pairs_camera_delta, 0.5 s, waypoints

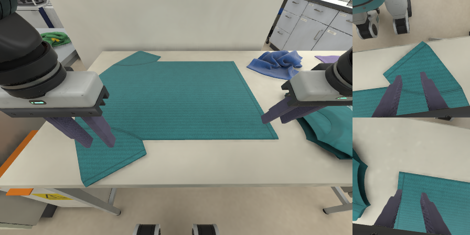R 272 2 375, -1 37 93, -100 2 -1, 42. L -174 52 308, 0 60 80, -100 1 -1, 42. Base. Head 0 49. Camera 1180, 0 -66 -75

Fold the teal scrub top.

R: position x=+0 y=+15 z=+19 rotation rx=+0.8 ry=+0.0 rz=+0.0 | L: position x=-21 y=+35 z=+13 rotation rx=+0.5 ry=+0.0 rz=+0.0 | base forward=+0 left=+0 turn_left=+0.0
